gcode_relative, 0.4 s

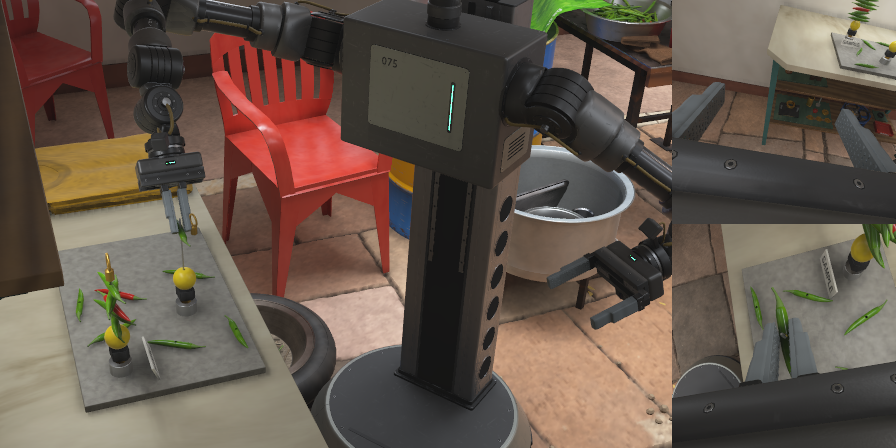R 603 -180 195, 36 53 -77, 83 -56 0, 11. L 396 459 197, 80 -52 -30, -55 -83 -5, 110. Camera 1588 829 1040, -70 -49 -52, -58 81 2

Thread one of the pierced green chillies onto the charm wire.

T1 G91 G1 X-0.3 Y-0.5 Z-52.7 A0.0 B0.0 C0.0 S8.4
